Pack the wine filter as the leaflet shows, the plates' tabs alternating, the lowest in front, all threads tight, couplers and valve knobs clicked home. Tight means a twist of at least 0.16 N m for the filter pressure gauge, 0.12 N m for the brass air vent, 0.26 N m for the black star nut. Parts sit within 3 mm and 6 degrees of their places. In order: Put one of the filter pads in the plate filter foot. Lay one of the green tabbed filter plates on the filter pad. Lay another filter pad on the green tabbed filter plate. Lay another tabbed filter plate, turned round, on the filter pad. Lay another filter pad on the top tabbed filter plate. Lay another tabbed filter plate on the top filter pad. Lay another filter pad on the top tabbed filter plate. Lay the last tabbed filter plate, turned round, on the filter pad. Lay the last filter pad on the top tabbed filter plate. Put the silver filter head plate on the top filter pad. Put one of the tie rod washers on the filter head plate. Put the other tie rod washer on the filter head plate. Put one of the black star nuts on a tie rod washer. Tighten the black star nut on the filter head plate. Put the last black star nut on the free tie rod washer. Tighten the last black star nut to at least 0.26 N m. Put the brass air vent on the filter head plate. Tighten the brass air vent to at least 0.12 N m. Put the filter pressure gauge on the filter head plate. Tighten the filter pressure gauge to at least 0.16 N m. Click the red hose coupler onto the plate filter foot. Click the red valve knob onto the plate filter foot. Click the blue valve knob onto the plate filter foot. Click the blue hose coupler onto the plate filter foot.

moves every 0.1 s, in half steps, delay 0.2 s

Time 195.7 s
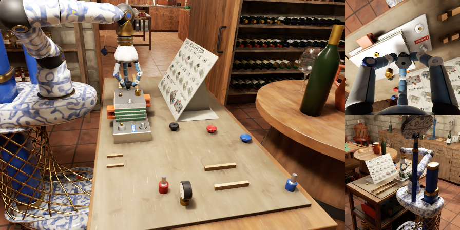C527 R457582473501600498571500570032t500478646i522513646m479513646e385519434

R498500501500614500500
R500500503500614500500e493450548
R501500502498614501500
R501500502501614502500e496452552
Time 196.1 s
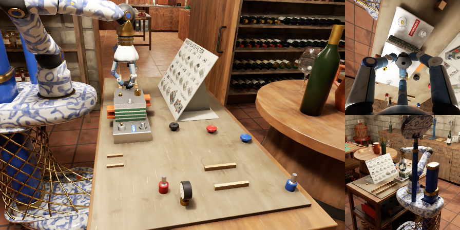C527 R456582474500600498600500502032t500478646i522513646m479513646e383509442

R501500502500614500500
R500500500500614500500e497458557
R501500502500614500500i483493493
R502500499500614500500e501466559
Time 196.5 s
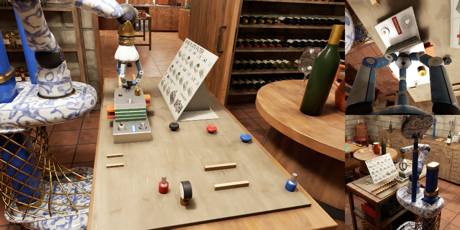C527 R456582474498600499569501428032t500478646i522512646m479513646e382498453

R500500500498614501500
R502500499498614501500e506474555
R502500499500612500500
R502500499500612500500e506482548
